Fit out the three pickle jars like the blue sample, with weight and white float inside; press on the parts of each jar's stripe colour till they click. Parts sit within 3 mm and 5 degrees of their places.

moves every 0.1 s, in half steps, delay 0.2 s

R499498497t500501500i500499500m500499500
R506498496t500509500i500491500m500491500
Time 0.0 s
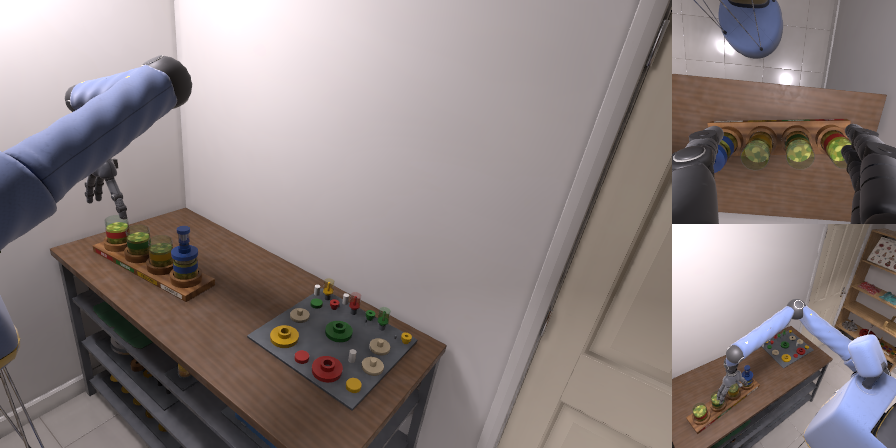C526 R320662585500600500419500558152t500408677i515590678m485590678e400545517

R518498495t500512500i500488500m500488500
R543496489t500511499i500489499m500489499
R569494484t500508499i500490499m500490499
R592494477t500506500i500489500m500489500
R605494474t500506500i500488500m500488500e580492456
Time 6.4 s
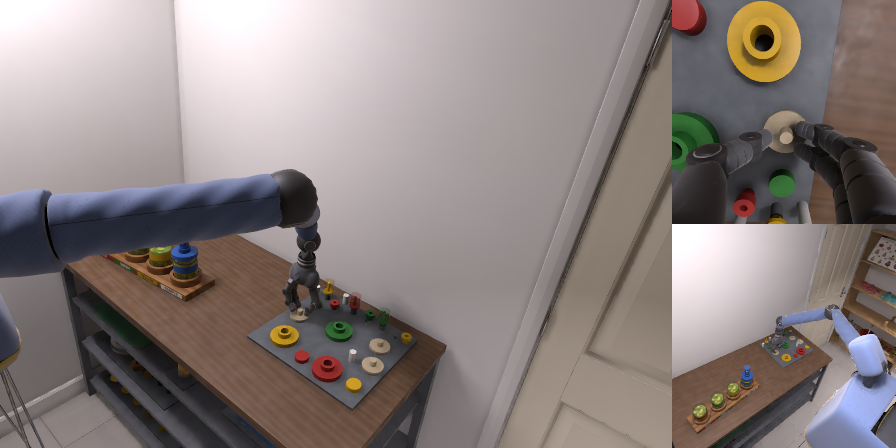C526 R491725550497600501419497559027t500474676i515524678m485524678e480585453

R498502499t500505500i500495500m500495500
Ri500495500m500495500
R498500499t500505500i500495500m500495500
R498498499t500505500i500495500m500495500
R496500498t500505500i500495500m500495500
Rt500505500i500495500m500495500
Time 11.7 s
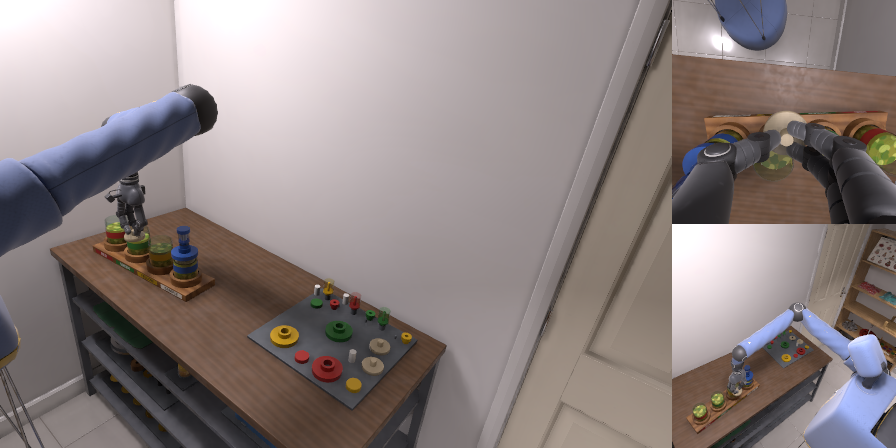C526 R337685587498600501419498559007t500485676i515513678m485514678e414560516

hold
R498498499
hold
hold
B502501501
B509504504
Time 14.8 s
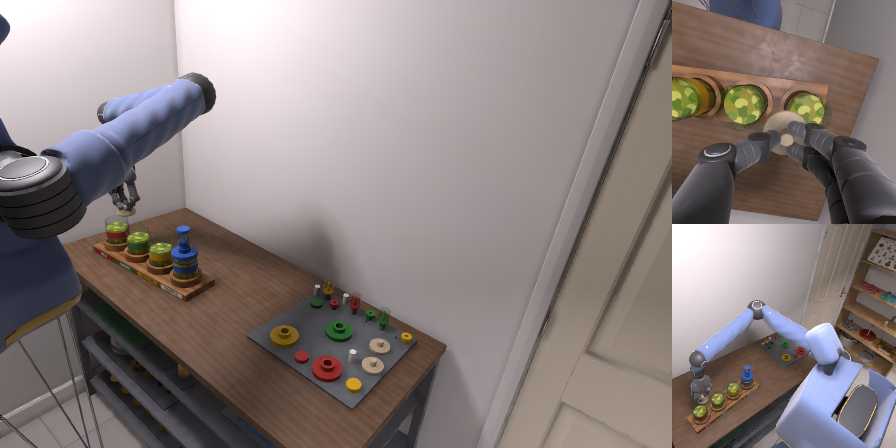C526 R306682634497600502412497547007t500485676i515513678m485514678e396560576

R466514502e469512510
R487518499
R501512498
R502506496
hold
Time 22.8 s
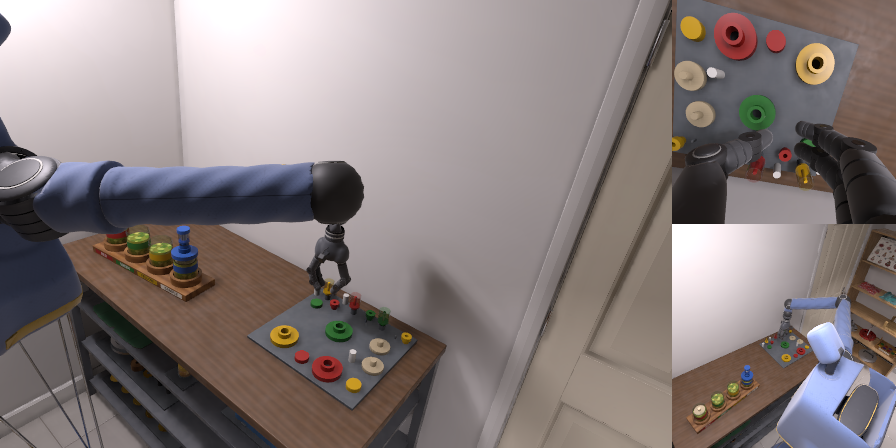C526 R516696538497600501412496547028t500474676i515524679m485525678e501574435

R597522453
R597524453499500497500
R597526453e503526504
R596536454e504532511
R588546457e504530520
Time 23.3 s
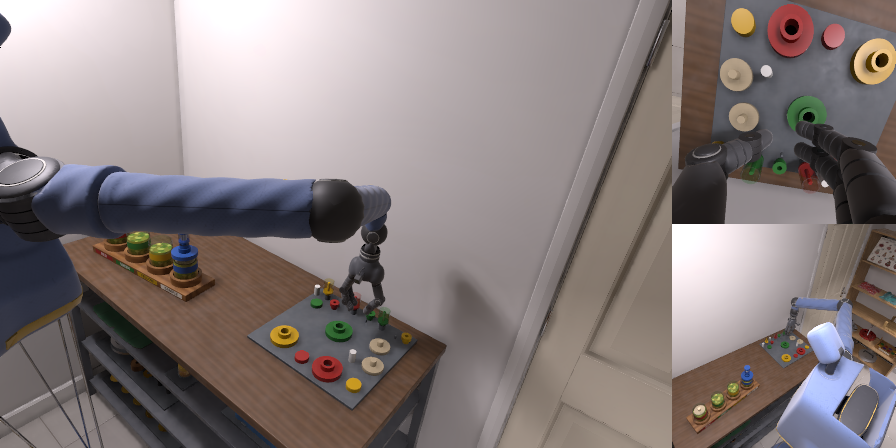C526 R545704524497600501412496547028t500474676i515524679m485525678e502580431

R565554469e504538524
R541558479e503542526
R516546490
R504526497
R496512500
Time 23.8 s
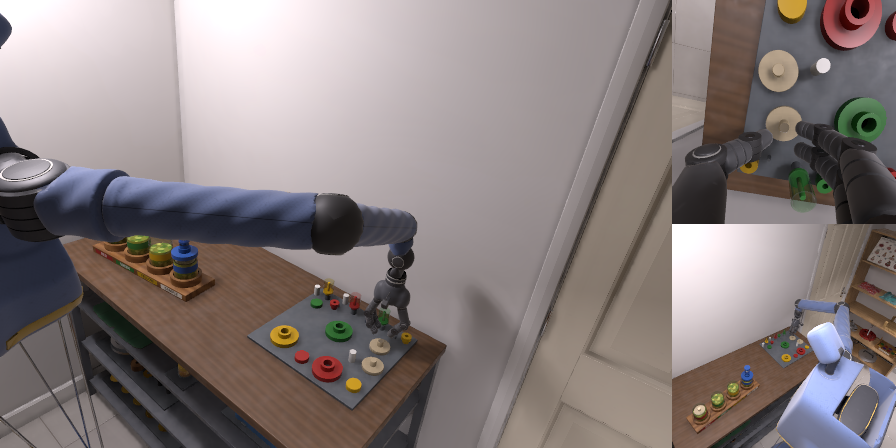C526 R559718518497600501412497547028t500474676i515524679m485525678e502588434

R496504500
hold
hold
hold
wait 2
R494494499
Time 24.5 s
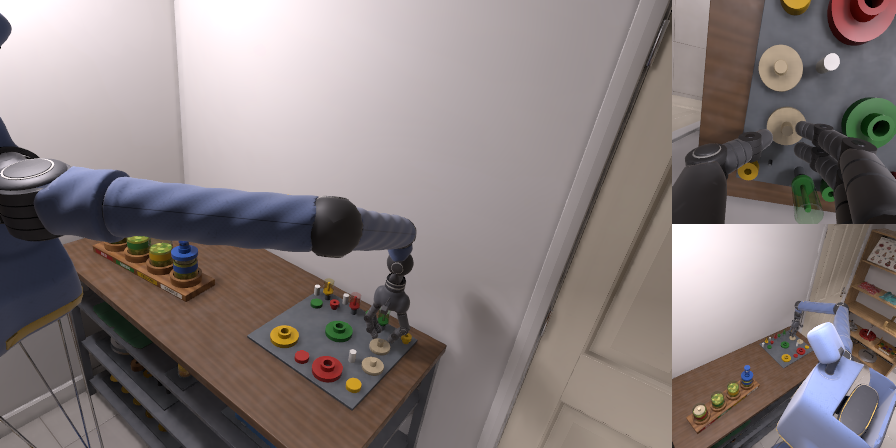C526 R559720518498600501412497547028t500474676i515524679m485525678e503589435

hold
R496496500
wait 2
R496506500
R494518499
R494522499
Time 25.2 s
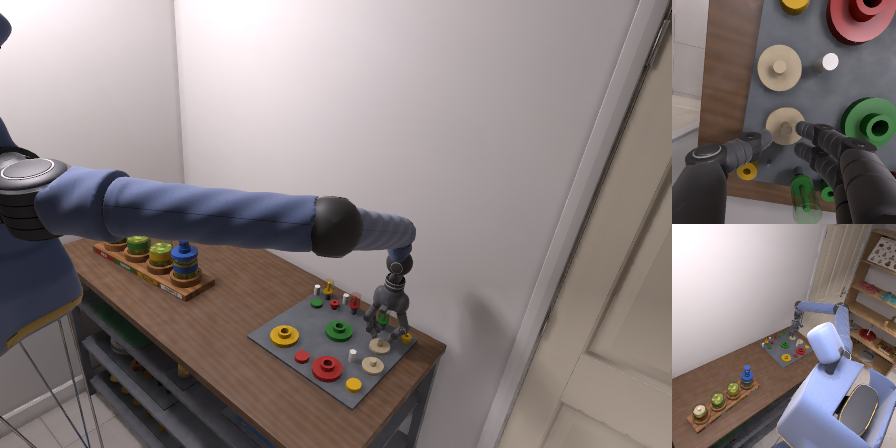C526 R558721519497600501412497547028t500474676i515524679m485525678e503589435

R497518501
R497510501
R496504498t500504500i500495500m500496500
R496500498t500505500i500494500m500495500
R498500499i500494500m500495500
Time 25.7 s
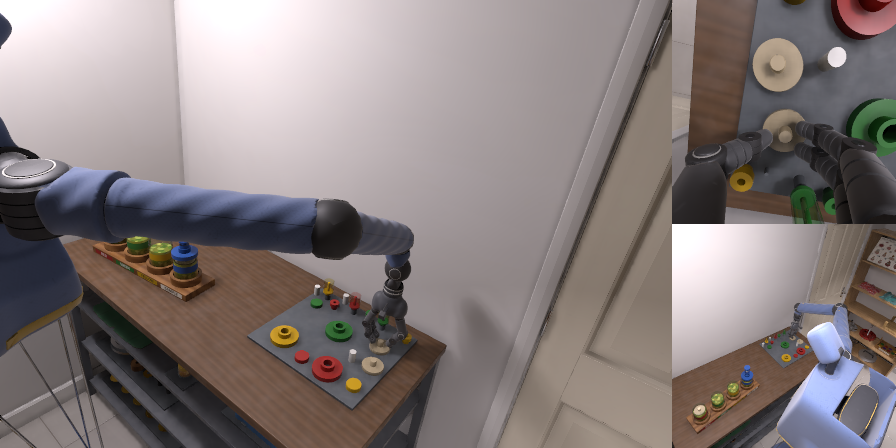C526 R558725519497600501412497547027t500474676i515523679m485524678e503591436

R498500499t500505500i500494499m500495500
Rt500505500i500494499m500495500
R496498498t500505500i500494500m500495500
R496498498t500505500i500495500m500495500
Rt500499500i500501500m500495500
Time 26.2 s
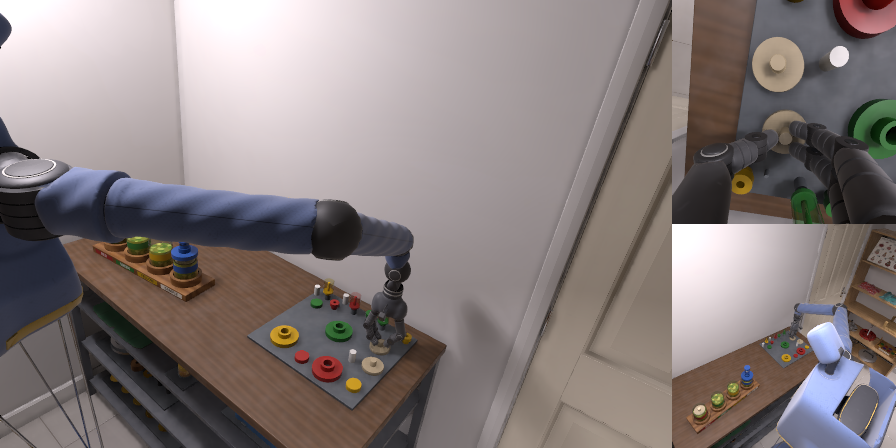C526 R558726519497600501412497547010t500482677i515514678m485515678e503591436

Rt500501499i500498499m500499499
Rt500505498i500495498m500497498
Rt500508497i500493498m500496498
R497494501
R497484501
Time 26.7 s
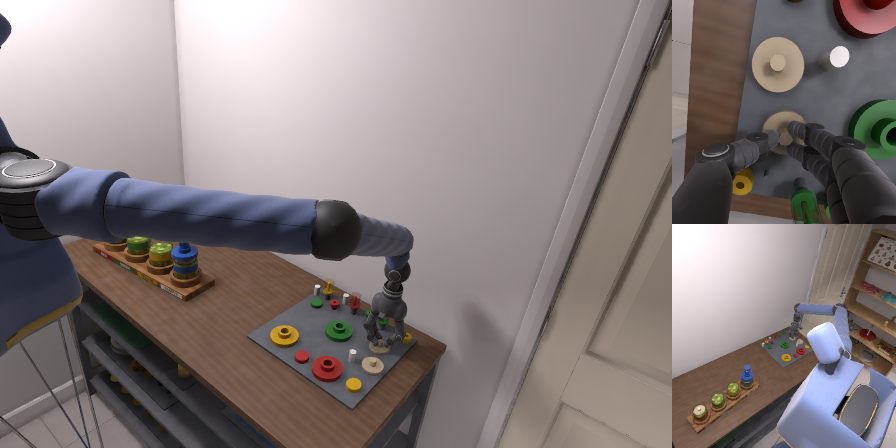C526 R558726519497600501412497547008t500483676i515513678m485514678e503591436

R493468501
R474448508
R451432519t500507498
R426432532t500508497i500493497m500495498e498478495
R410444537t500509497m500494498e499480497
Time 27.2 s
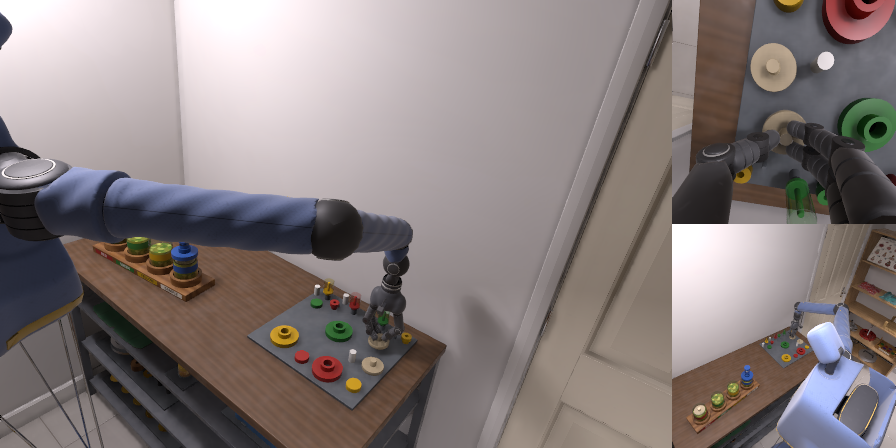C526 R552716522498600502412498547007t500484676i515513678m485514678e502588432

R400454544i500492497e500486504
R400460544m500494498e500494509
R397462545e501490518
R397464542e501488518
R397460545
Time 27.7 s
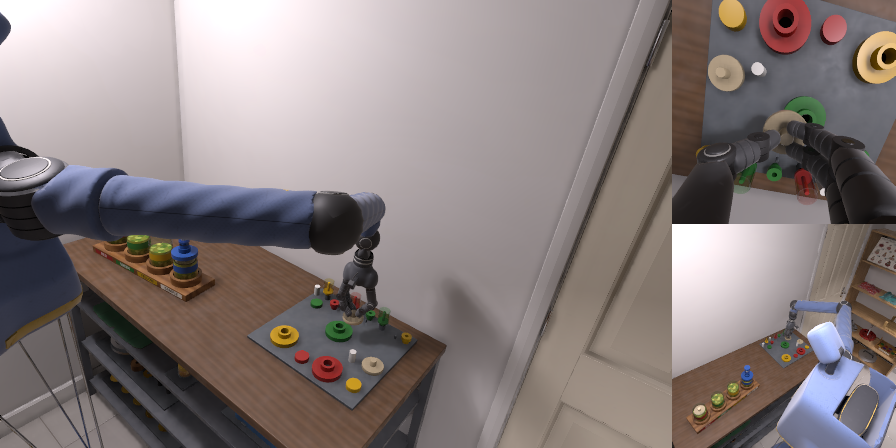C526 R529706531498600501412498547006t500484676i515513678m485513678e502584431

R397462545
R397460545
R397460545e501484536
R398460543e500484542
R398460543e500484542
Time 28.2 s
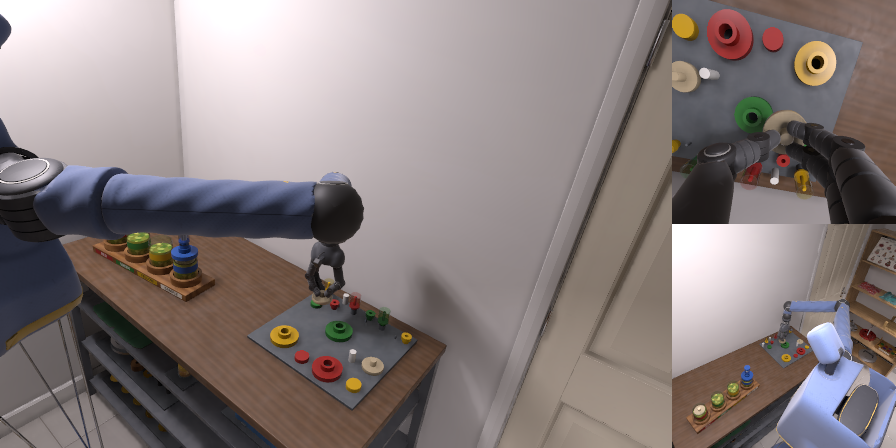C526 R500696544499600501412498547006t500484676i515513678m485513678e502580437

R397462542e499486550
R397462545e498478552
R397462545e493458563
R397462545e491454562
R397460545e490466564
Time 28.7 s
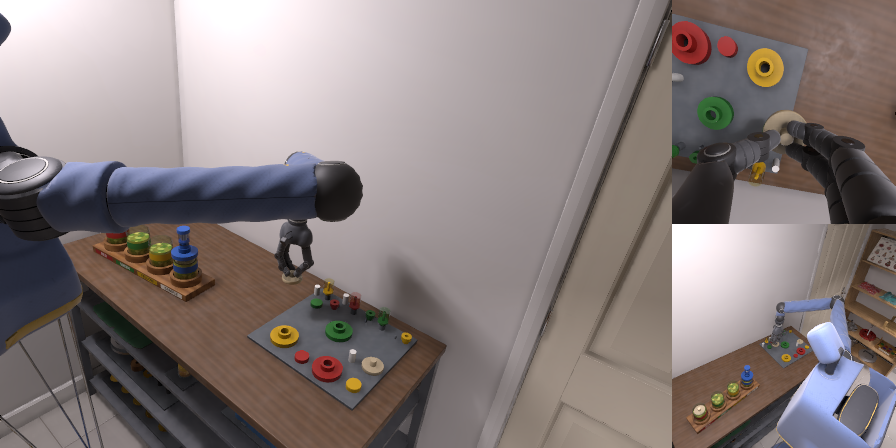C526 R477688554498600501412498547006t500484676i515513678m485513678e501573451

R398462543e489478566
R398460543e486470568
R398462543e477448573
R398460543e471442577
R398460543e473458573
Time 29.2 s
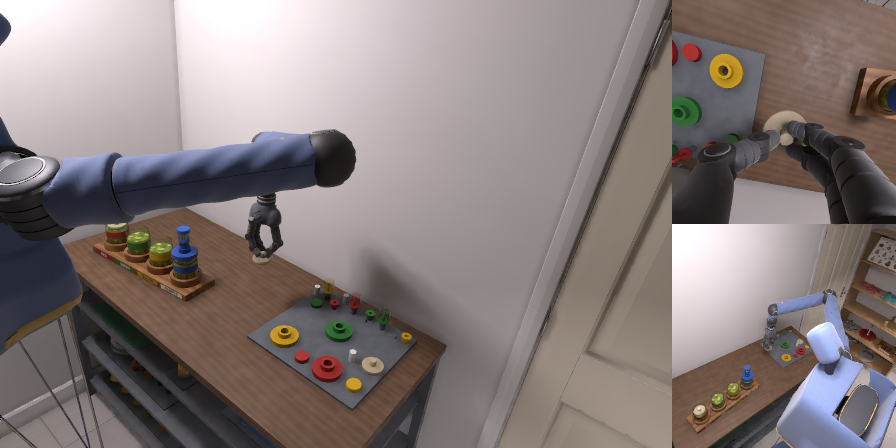C526 R451679565498600501412498547006t500484676i515513678m485513678e497562471

R398460543e475476572
R398462543501498503500e471478572
R398462543e465472574
R398462543e462476577
R396464544e458480580
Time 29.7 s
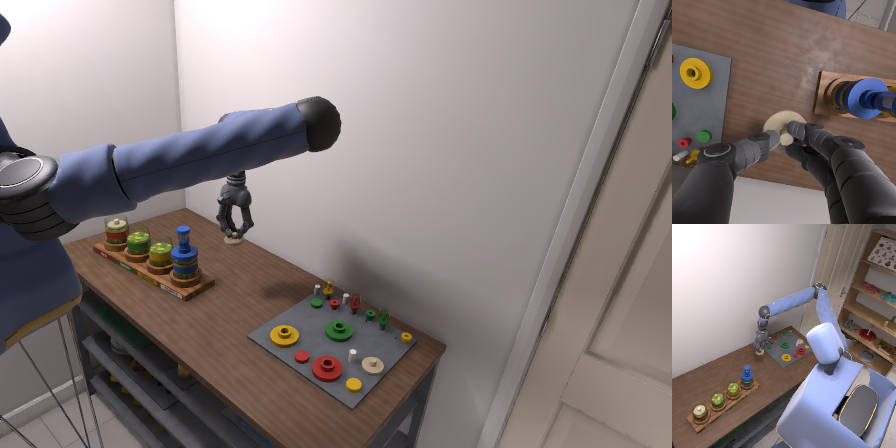C526 R425669576498600501412498547006t500484676i515513678m485513678e488552492

R396470544e454480580
R396476544
R395480546
R395488546e446496583
R393494545e442496581
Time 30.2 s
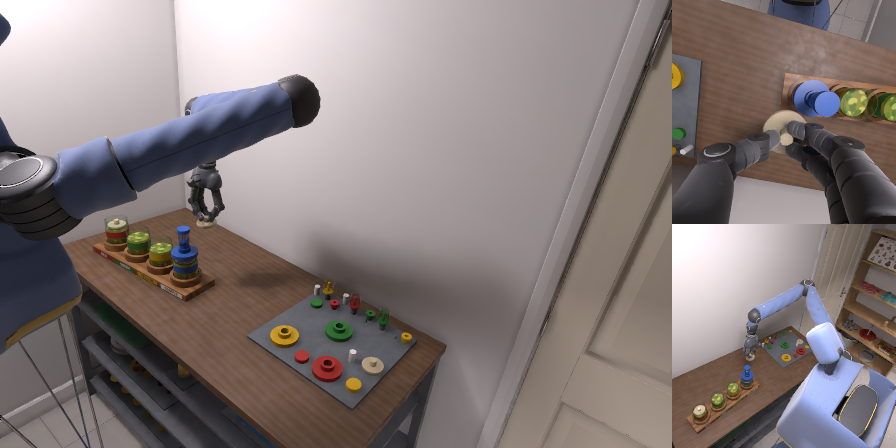C526 R398663588498600501412498547006t500484676i515513678m485513678e474546514

R394502543e437502583
R394508543e435510582
R394516543e433516582
R397524542e433522577
R398532543e429528577
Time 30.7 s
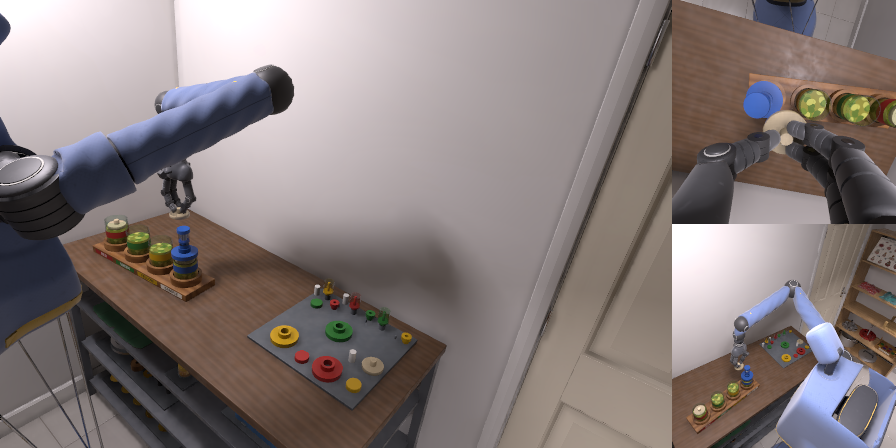C526 R368665601498600501412498547006t500484676i515513678m485513678e456546537

R400536544e428532575
R401538542e425536571
R402540540e423536566
R403544539e422540563
R407544538e422542559
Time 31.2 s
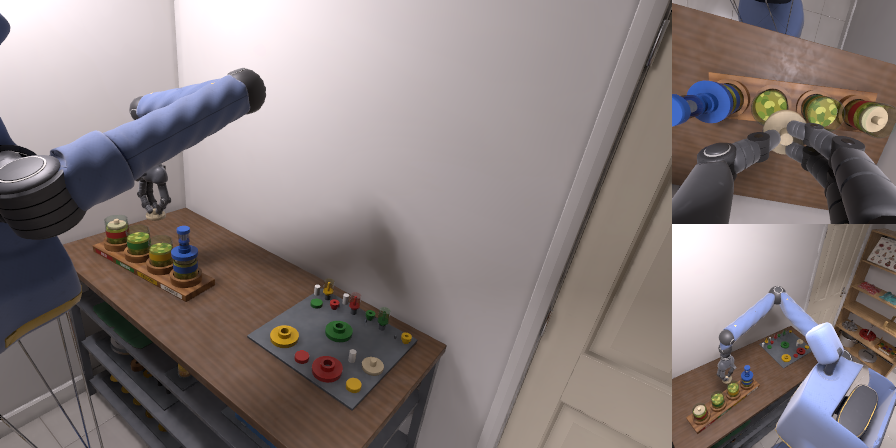C526 R343676612498600500412498547006t500484676i515513678m485513678e435553557

R424548531e436542547
R446548521
R471536511
R488526501
R498512499
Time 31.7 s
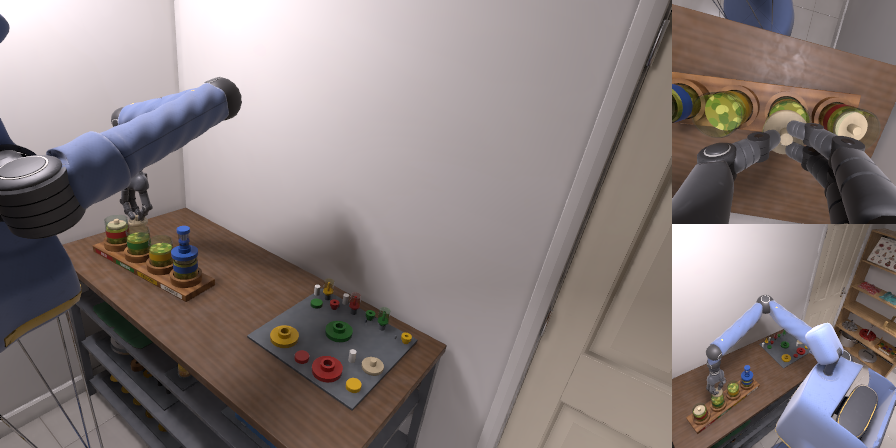C526 R328688618497600501412497547006t500484676i515513678m485513678e419563568

R499506497
hold
hold
hold
hold
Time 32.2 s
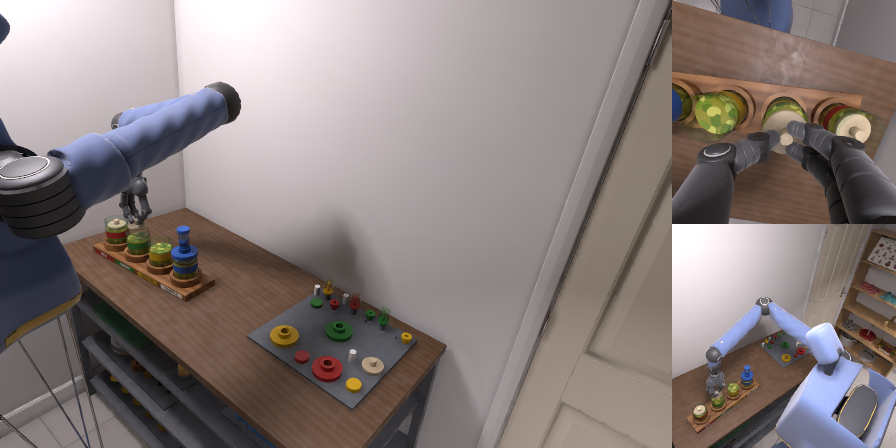C526 R328689618497600501412497547006t500484676i515513678m485513678e420564568

hold
R499498497
hold
hold
R498498499
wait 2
R496504500
R494512499
R492524498
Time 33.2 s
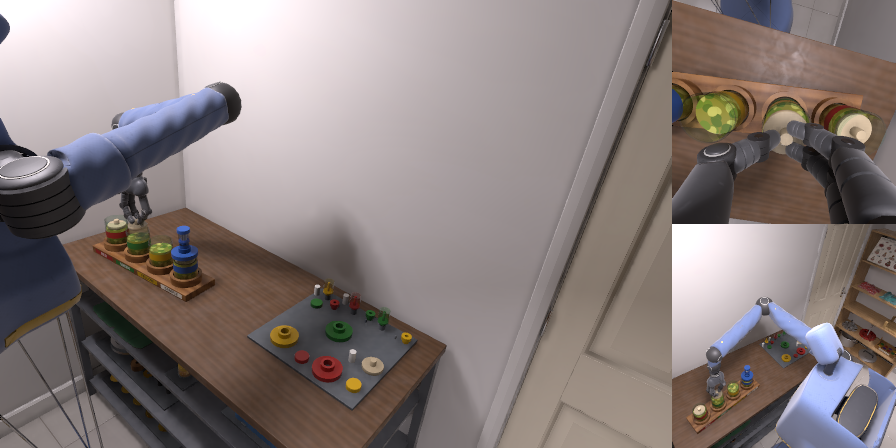C526 R329690618497600501412497547006t500484676i515513678m485513678e420565568

R494528499
R496530498
R498528499
R498522499e496516505
R498514499t500507498i500494498m500496499e496508503
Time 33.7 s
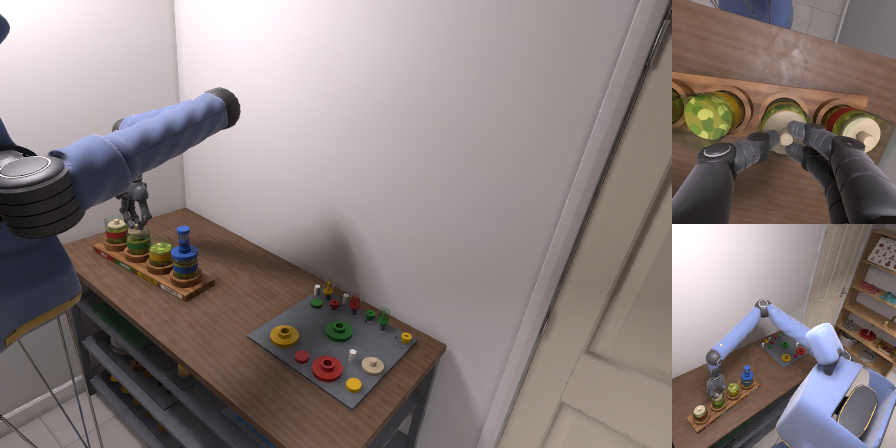C526 R328696618497600501412497547006t500484676i515513678m485513678e419570570

R496506498t500502499i500498499m500499499
R496502498t500499500i500501500m500501500
Rt500498500i500502500m500502500
R498494499t500500499i500500499m500500499
R498488499t500499500i500501500m500501500
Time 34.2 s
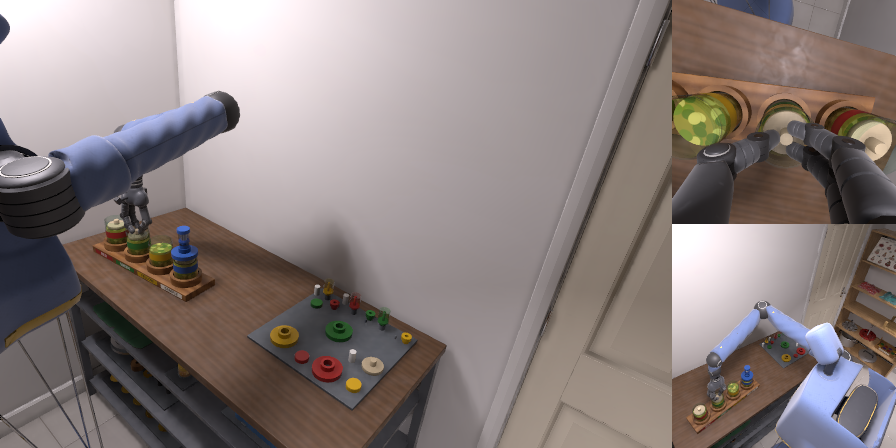C526 R328700618497600501412497547010t500482677i515514679m485515678e419571570

R498484499t500495500i500507500m500506500
R498488499t500496500i500507500
R496494498t500497500
hold
hold
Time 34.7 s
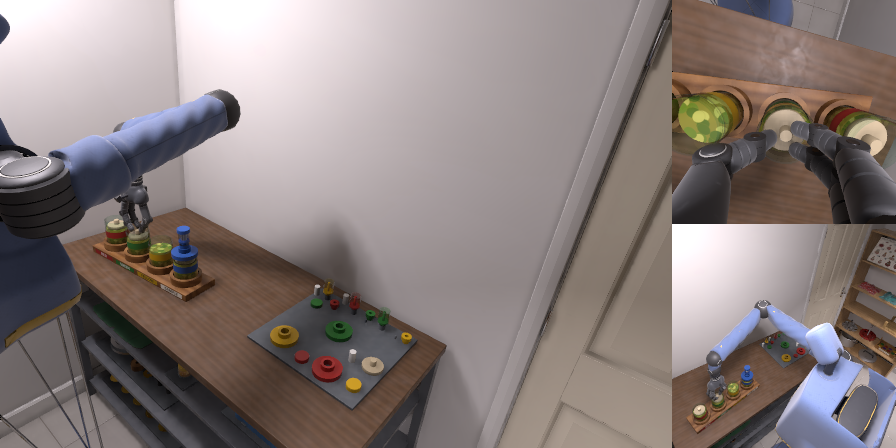C526 R328698618497600501412497547019t500478676i515520678m485520678e419570570

R498486499
R501468498t500496500i500503500m500504500
R517446488
R535430477i500503500e540454470
R561426464e560448455
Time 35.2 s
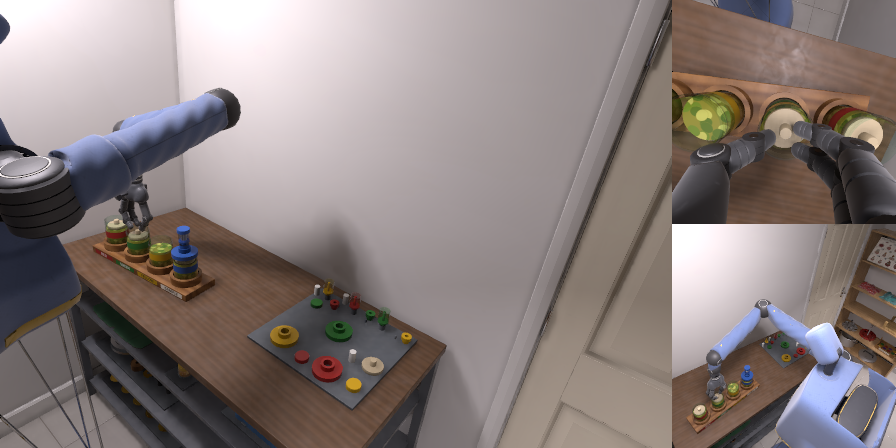C526 R329692617497600501412497547025t500475676i515523678m485523678e421566568

R578434455e576454445
R587446450e584462438
R590450449e584466433
R591454447e584472429
R591456447e581474425
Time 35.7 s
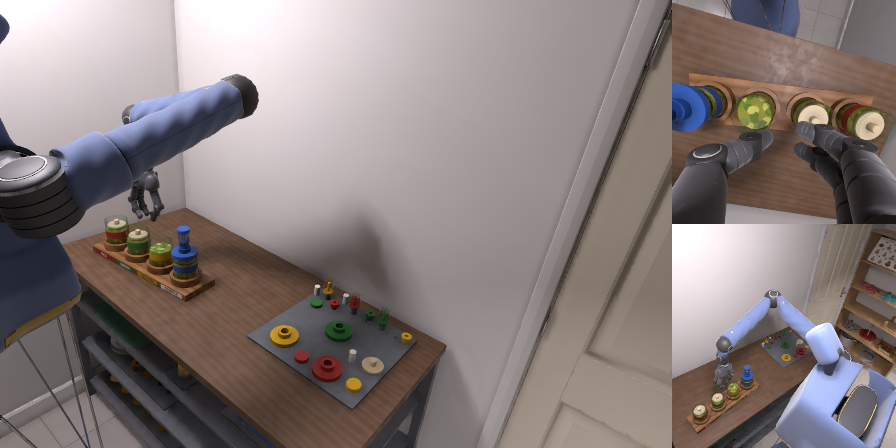C526 R347677608497600502412496547028t500474676i515525678m485524678e441554553

R592462446e579476420
R594466445e579482415
R596472445e575488414
R596480445e574494411
R597488444e572498408
